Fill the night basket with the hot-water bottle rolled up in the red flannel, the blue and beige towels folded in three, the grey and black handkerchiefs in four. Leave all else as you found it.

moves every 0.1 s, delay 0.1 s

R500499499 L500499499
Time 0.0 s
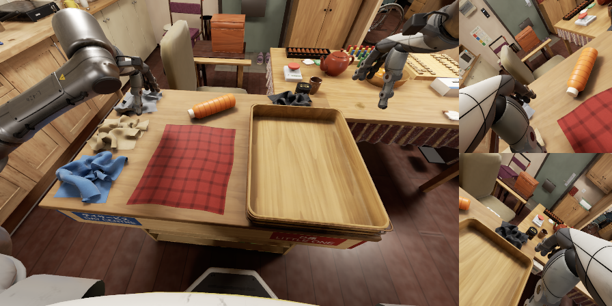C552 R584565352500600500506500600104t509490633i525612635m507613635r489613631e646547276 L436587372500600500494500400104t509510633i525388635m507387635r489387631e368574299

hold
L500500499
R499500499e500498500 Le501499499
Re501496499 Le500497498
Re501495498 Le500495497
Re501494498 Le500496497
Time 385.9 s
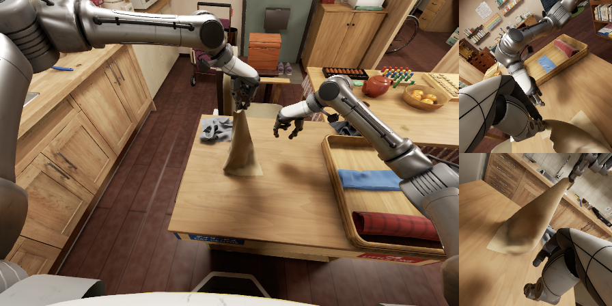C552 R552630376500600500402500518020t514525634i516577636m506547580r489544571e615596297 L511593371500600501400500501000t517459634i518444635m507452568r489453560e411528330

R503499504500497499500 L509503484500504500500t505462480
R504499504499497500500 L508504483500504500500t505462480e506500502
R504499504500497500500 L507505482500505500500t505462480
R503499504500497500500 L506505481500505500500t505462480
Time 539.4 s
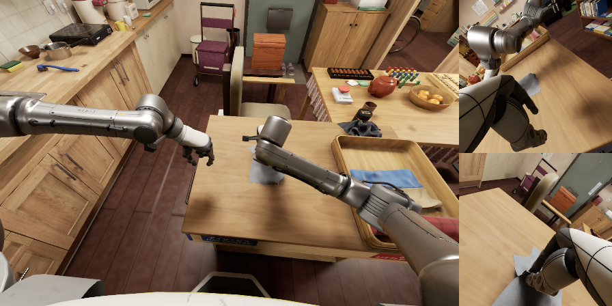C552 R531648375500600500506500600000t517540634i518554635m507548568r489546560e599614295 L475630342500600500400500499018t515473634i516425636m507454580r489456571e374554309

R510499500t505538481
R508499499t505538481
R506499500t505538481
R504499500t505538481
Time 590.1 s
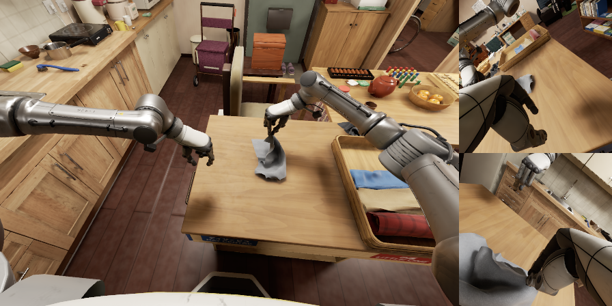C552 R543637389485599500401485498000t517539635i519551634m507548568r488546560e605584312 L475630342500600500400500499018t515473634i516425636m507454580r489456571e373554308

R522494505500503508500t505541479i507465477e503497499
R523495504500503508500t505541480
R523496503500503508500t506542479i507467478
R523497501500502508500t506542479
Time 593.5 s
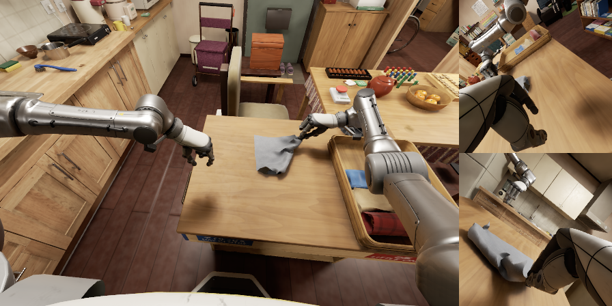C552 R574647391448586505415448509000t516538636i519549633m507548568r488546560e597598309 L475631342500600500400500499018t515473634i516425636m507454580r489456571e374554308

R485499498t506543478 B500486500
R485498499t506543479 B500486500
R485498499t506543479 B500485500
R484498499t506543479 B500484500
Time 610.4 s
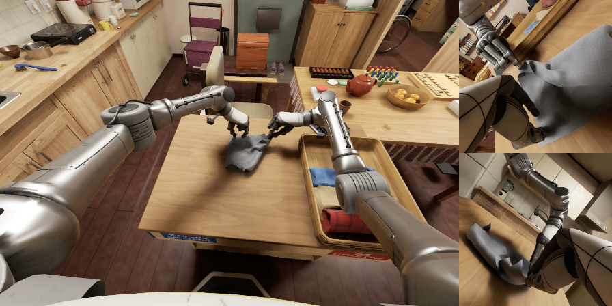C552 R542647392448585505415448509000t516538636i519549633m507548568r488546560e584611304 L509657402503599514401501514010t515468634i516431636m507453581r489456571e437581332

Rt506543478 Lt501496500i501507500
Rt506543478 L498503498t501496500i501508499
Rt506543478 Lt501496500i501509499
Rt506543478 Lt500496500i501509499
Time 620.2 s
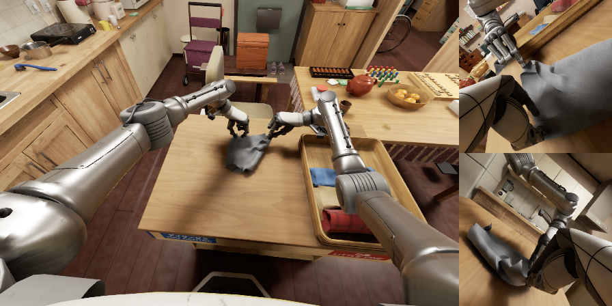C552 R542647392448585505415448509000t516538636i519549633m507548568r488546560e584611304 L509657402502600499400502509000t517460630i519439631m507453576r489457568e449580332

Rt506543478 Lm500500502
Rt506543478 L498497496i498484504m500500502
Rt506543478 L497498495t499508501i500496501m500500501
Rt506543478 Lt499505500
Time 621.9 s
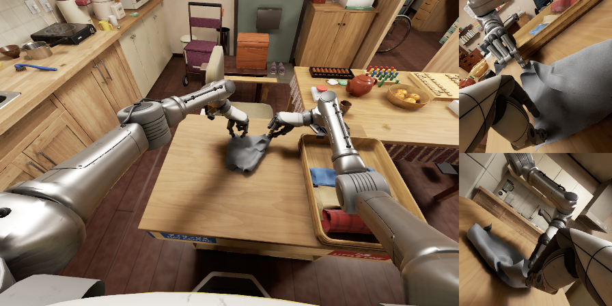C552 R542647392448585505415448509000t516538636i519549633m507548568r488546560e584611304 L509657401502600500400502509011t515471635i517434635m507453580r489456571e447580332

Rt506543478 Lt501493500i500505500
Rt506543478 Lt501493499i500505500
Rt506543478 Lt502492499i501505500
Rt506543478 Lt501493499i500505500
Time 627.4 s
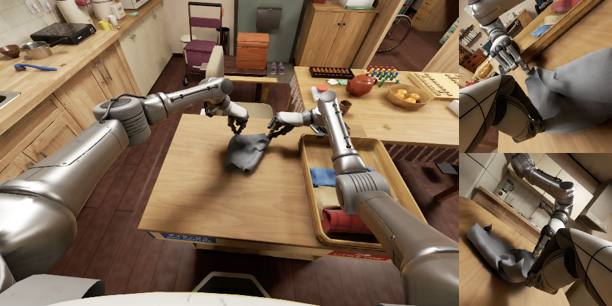C552 R542647392448585505415448509000t516538636i519549633m507548568r488546560e584611304 L508650400501600505400500507000t517460634i518446635m507451568r489453560e435577333

Rt506543478 Lt505462480
Rt506543478 Lt505462480
Rt506543478 Lt505462481
Rt506543478 Lt505462481
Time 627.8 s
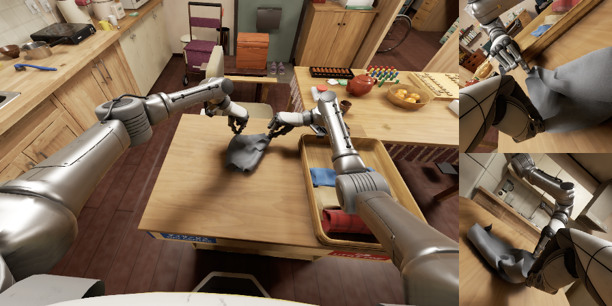C552 R542647392448585505415448509000t516538636i519549633m507548568r488546560e584611304 L508650401501600505400500507000t517460634i518446635m507451568r489453560e435577332

R499498498t506543478 L498498498501500500500t505462480
R499495498501500500500t506543478 L497494497502499500500t505462480
R498491498502501499500t506543478 L496490495502499500500t505462481
R497488497502502498500t506543478 L494486494503499500500t505462481
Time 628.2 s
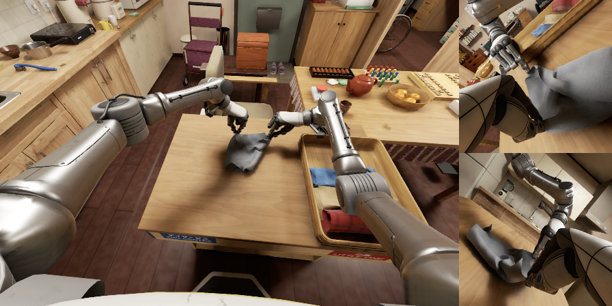C552 R542645392449586507415448509000t516538636i519549633m507548568r488546560e584612303 L507648400501600507400500506000t517460634i518446635m507451568r489453560e431577332

R497485496503502498500t506543478 L492482492504499500500t505462480e479490500
R497481496504502498500t506543478 L491478491505498500500t505462480e475486500
R496478496504502498500t506543478 L490475491506498500500t505462481e474487498
R496477496504503498500t506543478 L490475490506498499500t505462481e474487497
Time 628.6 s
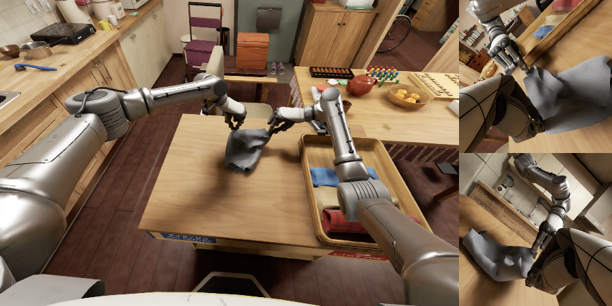C552 R541638391452587513413451509000t516538636i519549634m507548568r488546560e586616299 L504639397500599515400499504000t517460634i518446635m507451568r489453560e419571332

R496477496504503498500t506543478 L491475490505498499500t505462480
R496477495504502497500t506543478 L492474490505499500500t505462480
R496476495504502497500t506543478 L494473490505499500500t505462481
R496475494504502497500t506543478 L494474489505499500500t505462481
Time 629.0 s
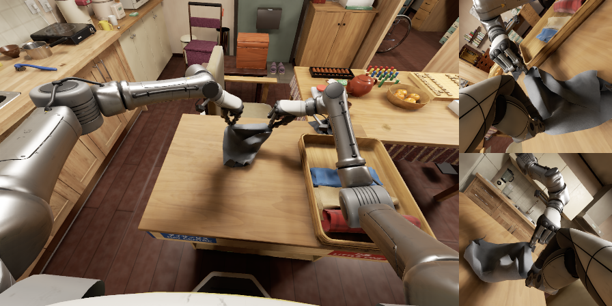C552 R539627390456588520412454510000t516538636i519549633m507548568r488546560e587617297 L500628394500597523400499502000t517460634i518446635m507451568r489453560e409564330

R496475493504503497500t506543478 L494474489505499500500t505462480
R495475492504503497500t506543478 L494474489505499499500t505462480
R495475492504502497500t506543478 L494474489505499499500t505462481
R496474492504502497500t506543478 L494474490504499500500t505462481
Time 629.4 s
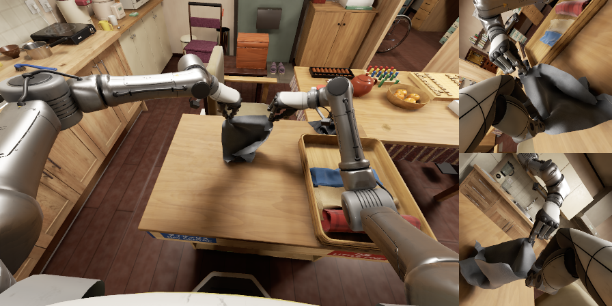C552 R538617387462588527410458511000t516538636i519549634m507548568r488546560e589618296 L498617390500595531400500500000t517460634i518446635m507451568r489453560e401559327

R497474493504503496500t506543478 L495474491504499500500t505462481e491486497
R497474494504503496500t506543478 L496473493504499500500t505462480e493484498
R498473495504502497500t506543478 L496473494504499501500t505462480
R499472497504501497500t506543478 L497472497504500501500t505462481
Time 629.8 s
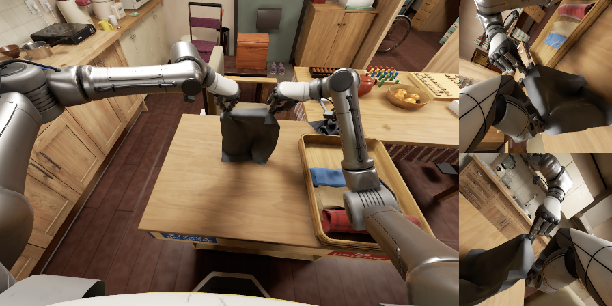C552 R536605385467588534408462512000t516538636i519549634m507548568r488546560e590617297 L496605387499593537400500498000t517460634i518446635m507451568r489453560e396552326

R499472499504501497500t506543478i507467478 L498472499504500500500t505462480
R500473501503501497500t506543478 L498473500503500500500t505462481
R500474502503501498500t506543478e497487511 L499475502502500500500t505462481
R501478503503501499500t506543478 L499479503502500500500t505462481
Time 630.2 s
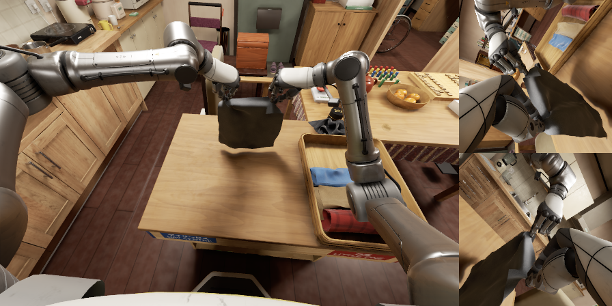C552 R536594386471588539407465511000t516538636i519549634m507548568r488546560e590612301 L496594388499591541400500498000t517459634i518446635m507451568r489453560e395547325

R501482503502501499500t506543478 L499482503t505462481
R501486502501501499500t506543478 L499487503t505462481
R501490502501501499500t506543478 L499491502501500501500t505462481
R501495501t506543478 Lt505462481
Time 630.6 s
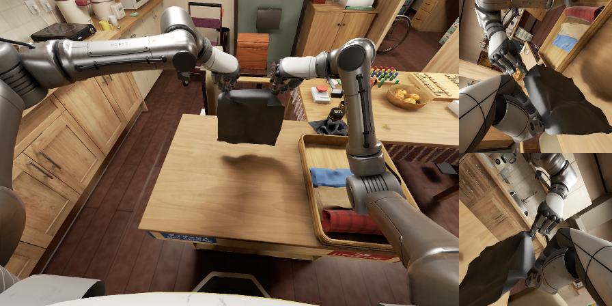C552 R536589387473587541407465512000t516538636i519549634m507548568r488546560e590609304 L496588389499590543400500498000t517459634i518446635m507451568r489453560e396544325

Rt506543478 Lt505462481
R501499499t506543478 Lt505462481
Rt506543478 Lt505462481
Rt506543478 Lt505462481
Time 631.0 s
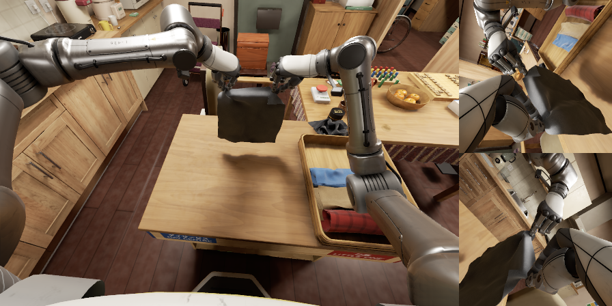C552 R536588388473587541407465512000t516538636i519549634m507548568r488546560e590609304 L496588389499590543400500498000t517459634i518446635m507451568r489453560e396544325

Rt506543478 Lt505462481
Rt506543478 Lt505462481
Rt506543478 Lt505462481
Rt506543478 Lt505462481
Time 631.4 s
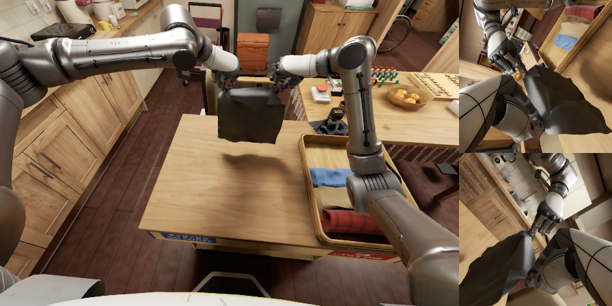C552 R536588388473587541407465512000t516538636i519549634m507548568r488546560e590609304 L496588389499590543400500498000t517459634i518446635m507451568r489453560e396544325

Rt506543478 Lt505462480
Rt506543478 Lt505462480
Rt506543478 Lt505462481
Rt506543478 Lt505462481
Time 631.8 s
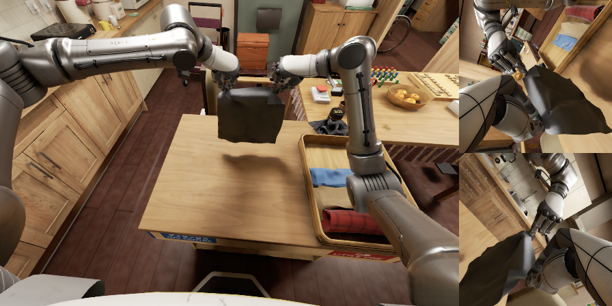C552 R536588388473587541407465512000t516538636i519549634m507548568r488546560e590609304 L496588389499590543400500498000t517459634i518446635m507451568r489453560e396544325

Rt506543478 Lt505462481
Rt506543478 Lt505462481
Rt506543478 Lt505462480
Rt506543478 Lt505462480
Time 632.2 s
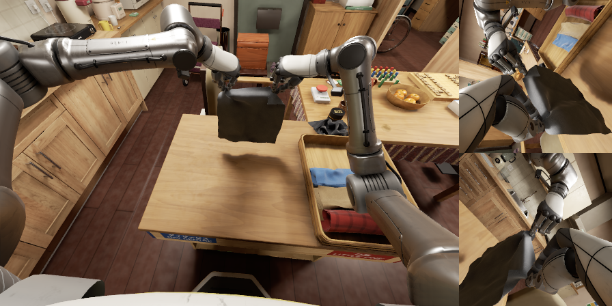C552 R536588388473587541407465512000t516538636i519549634m507548568r488546560e590609304 L496588389499590543400500498000t517459634i518446635m507451568r489453560e396544325

Rt506543478 Lt505462481
Rt506543478 Lt505462481
Rt506543478 Lt505462481
R501500501t506543478 L499500502t505462481
R501501504501500499500t506543478 L500501505t505462480
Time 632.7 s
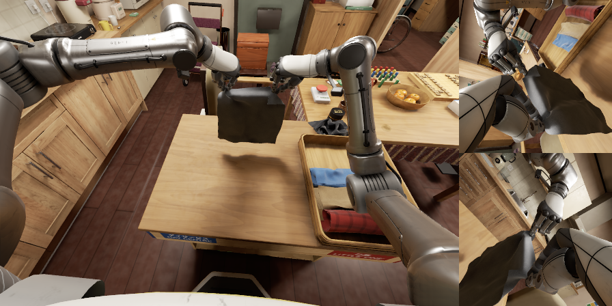C552 R536588388473587541407465512000t516538636i519549634m507548568r488546560e590609304 L496588390499590543400500498000t517459634i518446635m507451568r489453560e396544325

R501502507t506543478 L500503508t505462480
R501504510502501499500t506543478 L500505510499500500500t505462481
R501506512t506543478 L501507513t505462481
R501508514t506543478 L501509515499500500500t505462481
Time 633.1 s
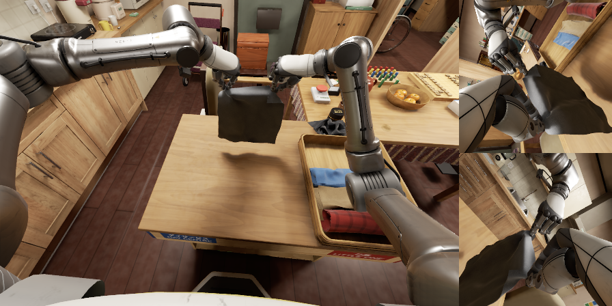C552 R536590392474586543407466512000t516538636i519549634m507548568r488546560e589608305 L497590394499591542400500498000t517459634i518446635m507451568r489453560e398545327

R501510514501500500500t506543478 L501511515499500500500t505462481
R501513513t506543478 L501513513498500500500t505462481
R501514512499500500500t506543478 L501515512497500500500t505462480
R501515510497499500500t506543478 L501516510495501500500t505462480
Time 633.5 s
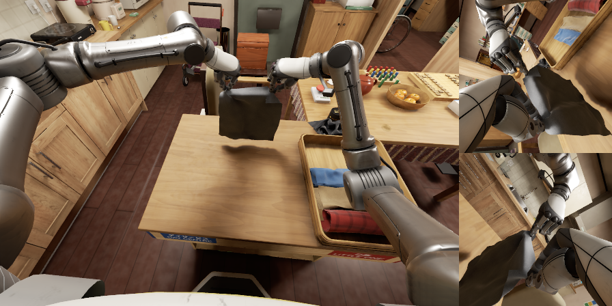C552 R536596398474587543407466512000t516538636i519549634m507548568r488546560e588607306 L497596401499592539400500498000t517459634i518446635m507451568r489453560e403548329

R501516504495498500500t506543478 L500516504494500500500t505462481
R500515497493497501500t506543478 L500515497493500500500t505462481
R500512490494498501500t506543478 L499512489494500500500t505462481
R499508484495498500500t506543478 L499508484495500500500t505462480
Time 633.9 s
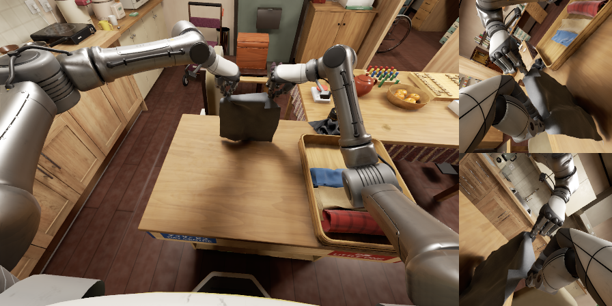C552 R536602398471590534407466512000t516538636i519549634m507548568r488546560e588607306 L497603400500595530400500499000t517459634i518446635m507451568r489453560e405551329

R499506481496498500500t506543478 L498506481495500500500t505462480e497499499
R499505480496499500500t506543478 L498505481496500500500t505462481e497499499
R499506481496499501500t506543478e499508493 L499505481496500500500t505462481
R499506481496498501500t506543478e498508494 L499505481495500500500t505462481
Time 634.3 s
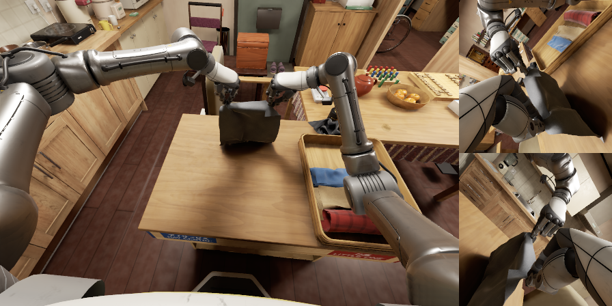C552 R536606390470591528407466512000t516538636i519549634m507548568r488546560e589611302 L497606392500597524400500499000t517459634i518446635m507451568r489453560e402551329

R499507481495498500500t506543478 L498507481495500500500t505462480
R499504482496499500500t506543478 L498505481496500500500t505462480
R499504481496499501500t506543478 L498505480496500500500t505462481
R499504480496498501500t506543478 L499504480496500500500t505462481
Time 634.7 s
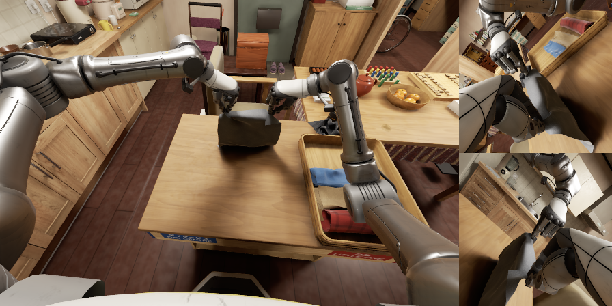C552 R535608382469593522407466512000t516538636i519549634m507548568r488546560e590615298 L496608384500598517400500498000t517459634i518446635m507451568r489453560e399552327

R500505480497498500500t506543478 L499505480496500500500t505462481
R499506481497499500500t506543478 L499506481497501500500t505462480
R499506482497499500500t506543478 L498507481497501500500t505462480
R499507482497499501500t506543478 L498507481497500500500t505462481
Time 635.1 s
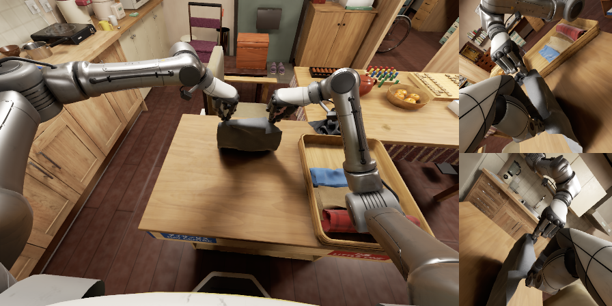C552 R535611374469593517406466512000t516538636i519549634m507548568r488546560e591619294 L496611376500599513400500499000t517459634i518446635m507451568r489453560e396554325

R499507481497499501500t506543478 L499507482497500500500t505462481e498501499
R499508481497499500500t506543478 L499507482497500500500t505462481
R500509482498499500500t506543478 L499508482t505462480
R499509483t506543478 L499509482499500500500t505462480
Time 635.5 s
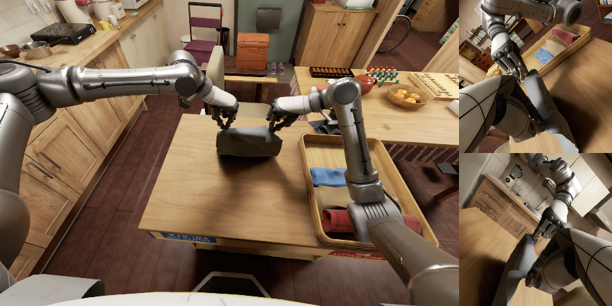C552 R535615366468594514407466512000t516538636i519549633m507548568r488546560e592623289 L495614368500600509400500499000t517459634i518446635m507451568r489453560e393554324

R499509483t506543478 L498510482t505462481
R499510483t506543478e497510487 L498510482t505462481
R499511483t506543478 L499510483t505462481
R499510484t506543478 L499511484t505462480
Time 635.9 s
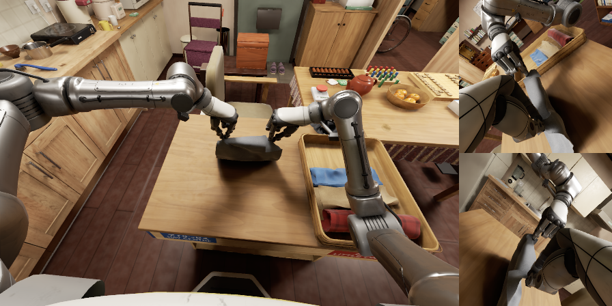C552 R534619359468594514407466512000t516538636i519549633m507548568r488546560e592628282 L495619361500600509400500498000t517459634i518446635m507451568r489453560e391557322

R500510486t506543478 L499510486t505462480
R500508489t506543478 L499508489t505462481
R500506492t506543478 L500506491t505462481
R500505494t506543478 L500505493t505462481
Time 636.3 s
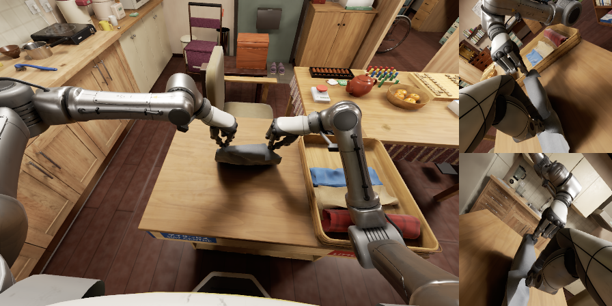C552 R534623354468594513407466512000t516538636i519549633m507548568r488546560e592631277 L495623356500600509400500498000t517459634i518446635m507451568r489453560e389560321

R500503495t506543478 Lt505462480
Rt506543478 Lt505462480
R500499499t506543478 Lt505462481
Rt506543478 Lt505462481
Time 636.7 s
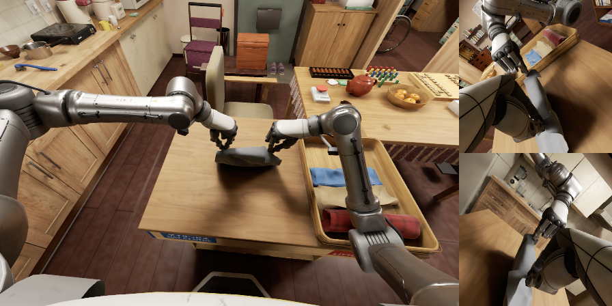C552 R534624354468594513407466511000t516538636i519549633m507548568r488546560e592631276 L495624356500600508400500498000t517459634i518446635m507451568r489453560e389561321

Rt506543478 Lt505462481
Rt506543478 L500500498t505462480
Rt506543478 Lt505462480
R500500498t506543478 L500501496t505462481
R500502496t506543478 L500502494t505462481
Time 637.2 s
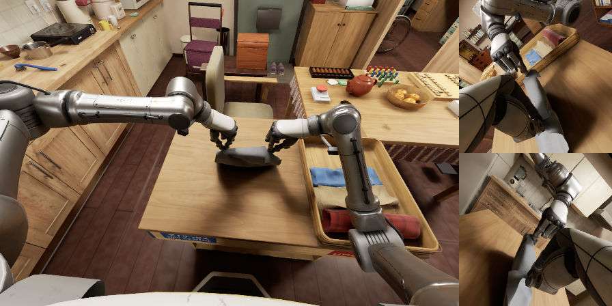C552 R534624354468594513407466511000t516538636i519549633m507548568r488546560e592631276 L495624355500600509400500498000t517459634i518446635m507451568r489453560e389561320

R501504495499500500500t506543478 L500504491t505462481
R501505495t506543478 L500505490t505462480
R501508494t506543478 L500508489500500501500t505462480
R500510493t506543478 L500511489t505462481
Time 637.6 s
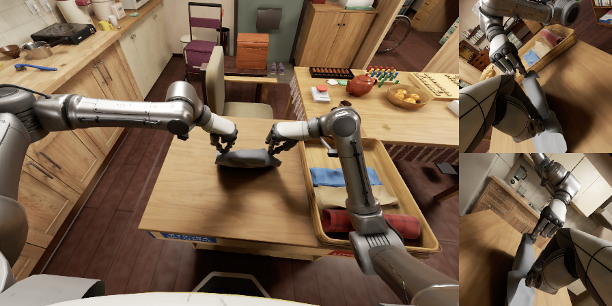C552 R534627352468594512407466512000t516538636i519549633m507548568r488546560e593633273 L495627352500600509400500498000t517459634i518446635m507451568r489453560e388563320

R500511494t506543478 L501512490500500501500t505462481
R500513494t506543478 L500513492500500502500t505462481
R500514495t506543478 L500514494500500503500t505462480
R500514497t506543478e495505493 L501514497500500506500t505462480
